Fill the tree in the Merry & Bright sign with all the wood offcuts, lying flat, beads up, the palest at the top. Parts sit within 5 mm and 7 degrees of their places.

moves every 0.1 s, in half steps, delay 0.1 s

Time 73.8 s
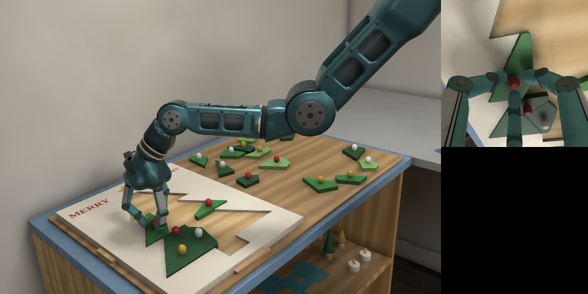C523 R453629460500600500600500510026t500479652i519511652m481511652e536568453

R530464567500510503500
R540474597500514503500
R546484613499516501500
R549490619499518501500
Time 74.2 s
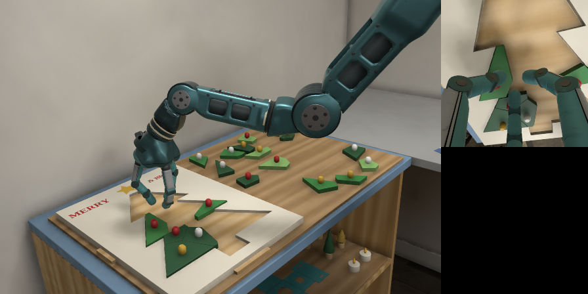C523 R458621473498600500600502503025t500479652i518511652m482510652e541571458

R549492619501518501500
R551494618501518501500
R549496616501518501500
R551496618503518503500
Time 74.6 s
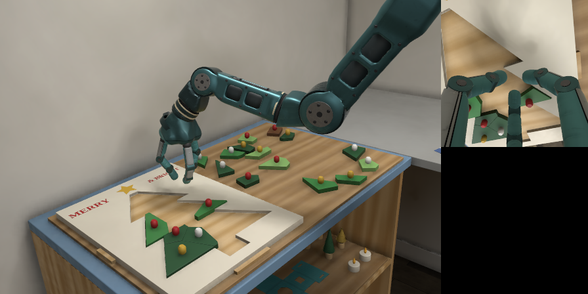C523 R468620495497600500600503492025t500479652i518511652m482510652e547572467

R551498618503518503500
R551500618500518503500
R551502618500516503500
R552502619501516501500
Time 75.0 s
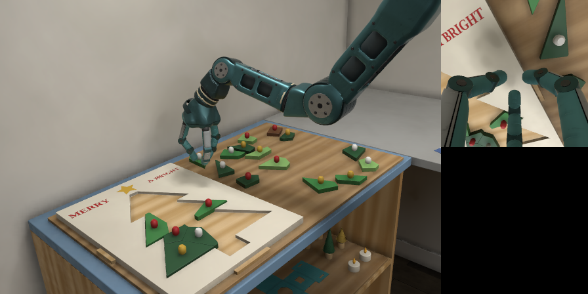C523 R478619519495600501598505479025t500479652i518511652m482510652e551571477

R552504616503518503500
R551506615503518503500
R548510604501516501500
R542514587501512501500
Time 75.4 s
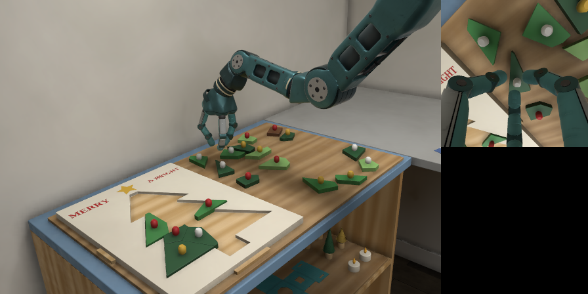C523 R489620544493600502594507467025t500479652i518511652m482510652e553566489

R530516562501508501500
R516516538501506501500
R507510518
R503506506
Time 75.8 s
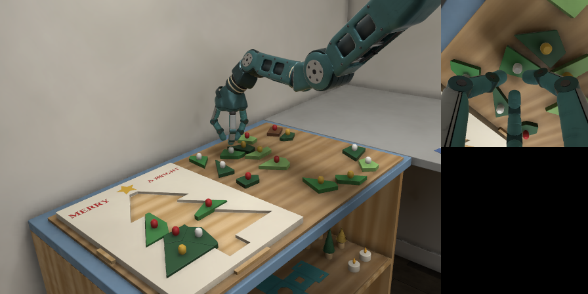C523 R497623560492600503591508460025t500479652i518511652m482510652e554559498

hold
hold
R499502501
R499512501
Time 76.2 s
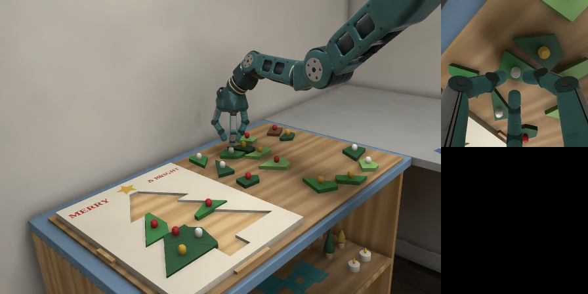C523 R497624562492600503591509459025t500479652i518511652m482510652e554559498

R497522500
R499530499
R499530501
R500524500
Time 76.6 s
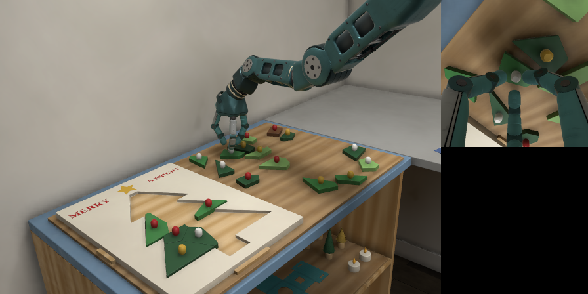C523 R497628562492600503591509459025t500479652i518511652m482510652e554557500

R500516500
R500508500
hold
hold
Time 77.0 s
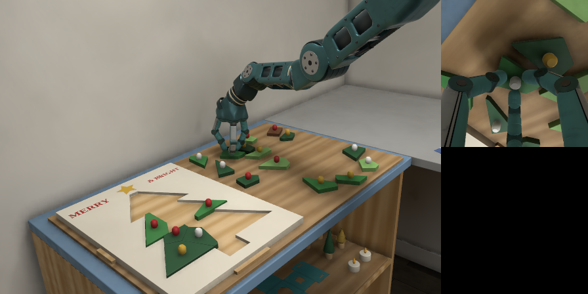C523 R497632562492600503591509459025t500479652i518511652m482510652e553555501

Rt500502500i499499500m502499500
R500500500501502499500t500504500i497498500m504498500
hold
R500500500500500500500t500504500i497498500m504498500
Rt500504500i497498500m504498500
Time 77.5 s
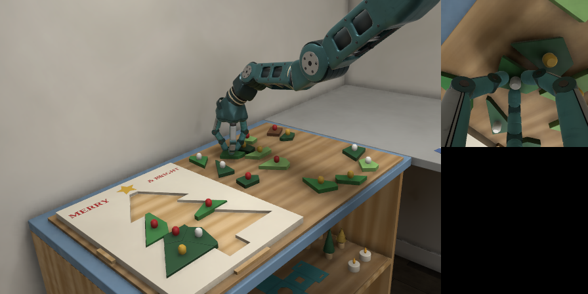C523 R497632562493600504590508458019t500483652i516509652m485509652e553556501

Ri497498500m504498500
Rt500504500i496498500m504498500
Rt500502499i497498498m504498498
Rt500506497i491495495m510494494
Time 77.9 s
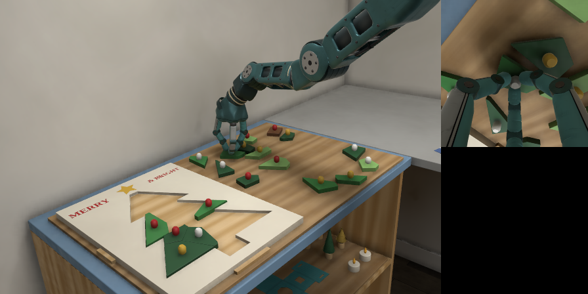C523 R497632562492600504591509459013t500486652i514508653m487507653e553555501

Rt500511494i485491491m515491490
R500498500t500512494i485491491m515491490
R496486499501496501500t500511494
R490472499503490503500
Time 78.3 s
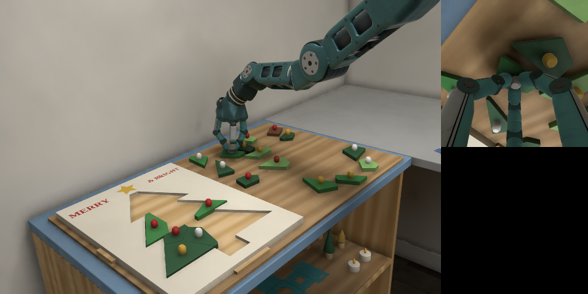C523 R497632562492600504591509459010t500487652i513507652m489506652e553556501

R480452492506478506500
R473438479507466504500
R462444453511442500500
R453460428514420497500
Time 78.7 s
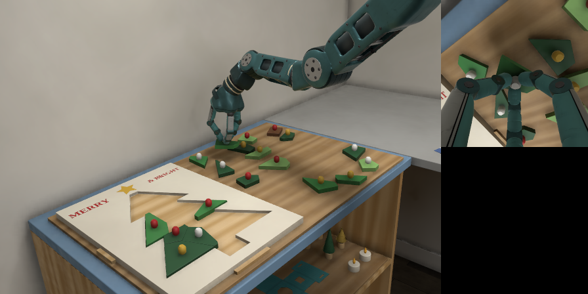C523 R493623560489599506595512473010t500487651i513507652m489506652e554559498

R453476413515408493500
R458484413517406494500
R467488416517404494500
R476492421517404494500
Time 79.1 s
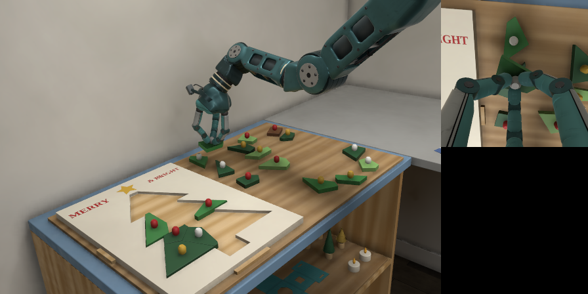C523 R484617544488599511594508534010t500487651i513507652m489506652e550560494

R483496423518404493500
R490498424518406493500
R498502426515406490500
R500502431515406490500
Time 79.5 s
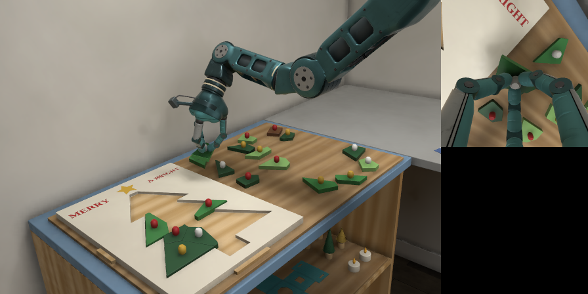C523 R480615526483597515543494590010t500487651i513507652m489506652e546561489

R485500444523408497500
R467500460531410505500
R454500470537412508500
R450500474541414506500
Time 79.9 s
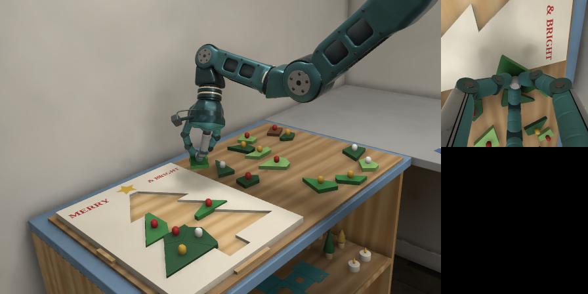C523 R475616516473594519480475595010t500487651i513507652m489506652e541561483

R454498476542414502500
R461498474542414496500
R472498471541412489500
R481500468538412484500
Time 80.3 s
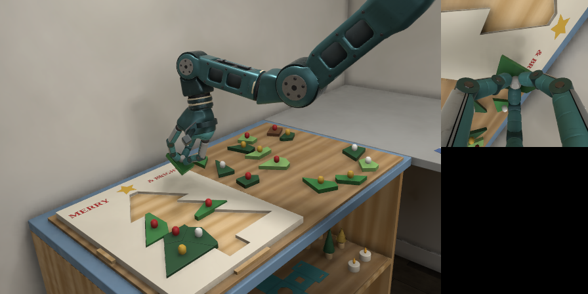C523 R466615510459588525431452554010t500487651i513507652m489506652e536561476

R491500463533414477500
R498500459532414470500
R506500453529414464500
R514502450525416460500
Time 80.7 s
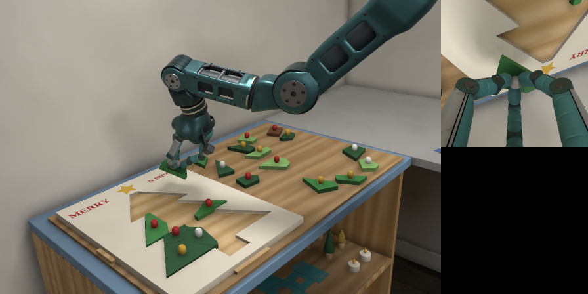C523 R464615504459589521409458499010t500487651i513507652m489506652e533562468

R523504444516418454500
R530506440510418452500
R532508437504420449500
R532514437500422450500
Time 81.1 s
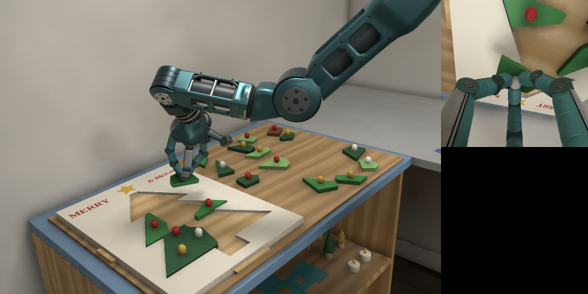C523 R470616490481598512424493436010t500487651i513507652m489506652e532563459

R512518453499428463500
R494524472501438479500
R493528487500460489500
R501528496500480492500
